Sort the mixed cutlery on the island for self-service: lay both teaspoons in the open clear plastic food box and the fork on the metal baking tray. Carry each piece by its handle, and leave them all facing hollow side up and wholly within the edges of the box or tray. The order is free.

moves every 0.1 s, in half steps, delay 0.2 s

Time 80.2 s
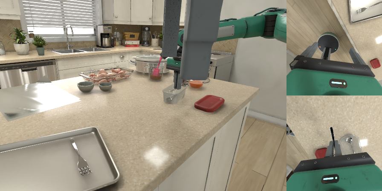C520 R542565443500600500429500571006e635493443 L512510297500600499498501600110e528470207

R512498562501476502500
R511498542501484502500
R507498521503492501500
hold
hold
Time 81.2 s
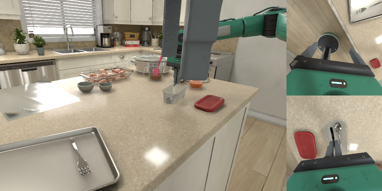C520 R545566463500600500414500551006e636492442 L512510297500600499498501600110e528470207

R502560499
R501560497
R501554497
R504540498
R504526498
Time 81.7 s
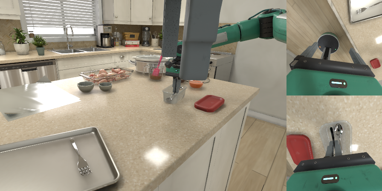C520 R545579463500600500414500551006e632493443 L512510297500600499498501600110e528470207

R501514497
R501506497
hold
R504498498
hold
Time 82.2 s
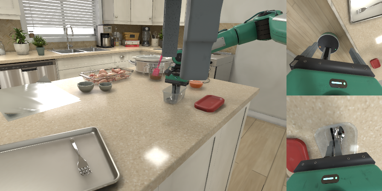C520 R545587463500600500414500551006e630494444 L512510297500600499498501600110e528470207

hold
R502498499500500500510
R502498499500500500508
hold
hold
hold
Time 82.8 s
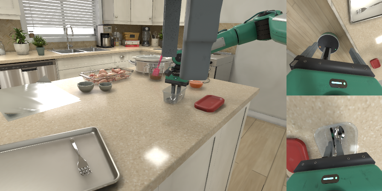C520 R545587463500600500414500551014e630494444 L512510297500600499498501600110e528470207

hold
R504478498
R504458498e511502499
R501436497e517504498
R500424496e512498498
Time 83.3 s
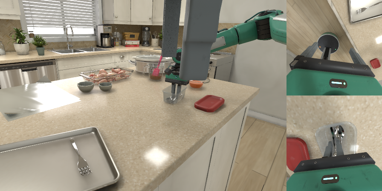C520 R545584463500600500414500551014e630494444 L511510297500600499498501600110e528470207

R503414496
R504414498
R502418499
R501426497
R503442496
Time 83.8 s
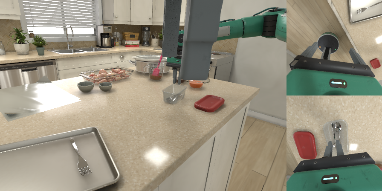C520 R545564463500600500414500551014e636492442 L512510297500600499498501600110e528470207

R504458498
R502476499
hold
hold
hold
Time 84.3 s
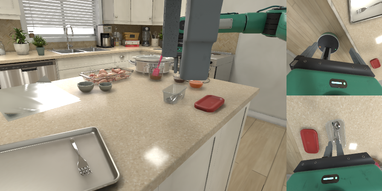C520 R545552463500600500414500551014e637492442 L512510297500600499498501600110e528470207

R503498496500500500540
R503498496500500500540
R504498498500500500540
R502498499500500500525
hold
hold
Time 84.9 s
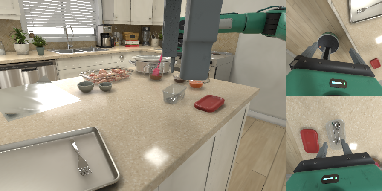C520 R545553463500600500414500551055e637492442 L512510297500600499498501600110e528470207

hold
hold
hold
hold
hold
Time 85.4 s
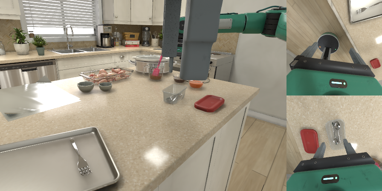C520 R545553463500600500414500551062e637492442 L512510297500600499498501600110e528470207

hold
hold
hold
hold
hold
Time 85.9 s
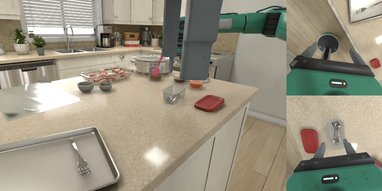C520 R545553463500600500414500551062e637492442 L512510297500600499498501600110e528470207

done
